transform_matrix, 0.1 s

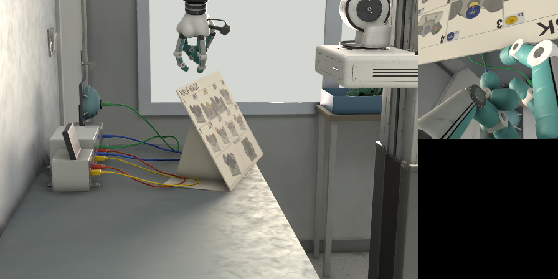R 505 -102 299, -2 -25 -97, 100 -5 -1, 36, tips 0 32 91, 33 -10 147, 20 28 146, 8 -8 129, 18 4 106. Base. Camera 616 1827 515, -8 -97 -22, -100 8 1
matrix: 0.049 0.999 -0.018 0.505 0.967 -0.052 -0.250 -0.102 -0.251 -0.005 -0.968 0.299; gripper: 0.036; thumb: 0.000 0.032 0.091; index: 0.033 -0.010 0.147; middle: 0.020 0.028 0.146; ring: 0.008 -0.008 0.129; little: 0.018 0.004 0.106
base: 0.000 0.000 0.000

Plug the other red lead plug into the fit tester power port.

matrix: 0.047 0.999 -0.023 0.505 0.967 -0.052 -0.250 -0.102 -0.251 -0.010 -0.968 0.298; gripper: 0.039; thumb: 0.000 0.028 0.100; index: 0.033 -0.010 0.146; middle: 0.021 0.028 0.146; ring: 0.011 -0.016 0.119; little: 0.022 0.007 0.097
